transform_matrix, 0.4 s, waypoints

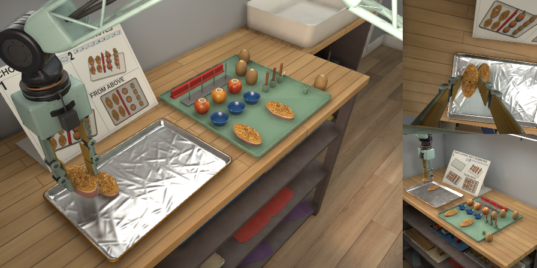R 839 602 105, -1 -2 -100, 5 -100 2, 55. Camera 211 810 728, 54 -53 -65, -71 -71 -1
matrix: 0.999 0.052 -0.012 0.839 0.052 -0.998 -0.019 0.602 -0.013 0.018 -1.000 0.105; gripper: 0.055

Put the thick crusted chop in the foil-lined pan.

matrix: 0.998 0.056 0.001 0.845 0.056 -0.998 -0.004 0.622 0.001 0.004 -1.000 0.090; gripper: 0.050
